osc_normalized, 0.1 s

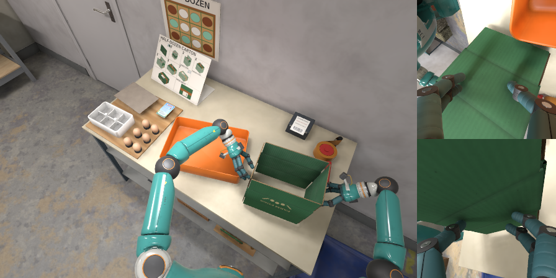R 577 -236 173, -26 76 -60, 87 -9 -48, 74, tips 0 -45 145, 12 51 145, -12 42 146. L 578 68 175, -36 -75 -55, 88 -8 -47, 77, tips 0 46 145, 12 -45 147, -12 -51 146. Base. Camera 75 44 1117, 52 23 -83, 39 -92 -1

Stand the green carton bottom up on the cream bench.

[0.005, -0.004, -0.048, 0.003, 0.011, 0.004, -0.13, 0.000, 0.000, 0.000, 0.000, 0.000, 0.000, 0.000, 0.000, 0.000, 0.006, -0.007, -0.048, 0.000, 0.011, -0.004, -0.19, 0.000, 0.000, 0.000, 0.000, 0.000, 0.000, 0.000, 0.000, 0.000, 0.000, 0.000, 0.000]
